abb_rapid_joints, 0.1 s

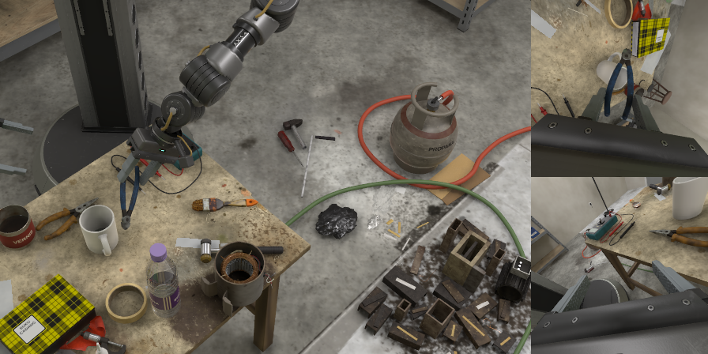R joints 46 35 -108 72 -5 37 -136, 398 -113 75, -9 91 -41, 98 2 -18, 110. L joints 61 43 -83 88 -40 -3 -29, 585 196 211, 29 -55 -78, 36 -69 62, 47. Torso joints 754. Camera 1530 436 1398, -63 4 -78, 1 100 4
T_ROB_R: MoveAbsJ [45.9,34.9,-107.8,72.4,-5.3,37.4,-136.2], vmax, fine, tool0;
T_ROB_R: g_MoveTo 110.0;
T_ROB_L: MoveAbsJ [60.6,43.5,-82.5,88.3,-40.2,-3.2,-29.2], vmax, fine, tool0;
T_ROB_L: g_MoveTo 47.2;
Set_torso [754.3];

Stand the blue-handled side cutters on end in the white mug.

T_ROB_L: MoveAbsJ [60.5,41.7,-80.3,87.1,-42.7,-2.6,-19.6], vmax, fine, tool0;
T_ROB_L: g_MoveTo 37.5;
